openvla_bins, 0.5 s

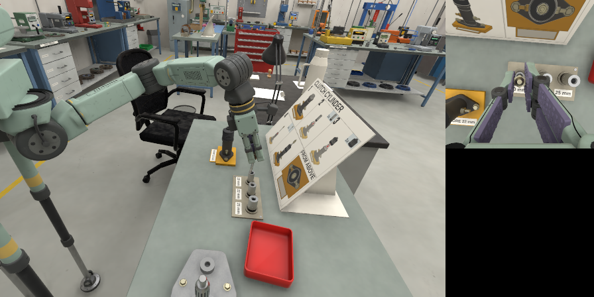R 93 17 655, 28 80 54, 1 55 -83, 13. Camera 485, 6 -83 -55

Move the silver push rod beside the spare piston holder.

127 143 137 128 128 128 0
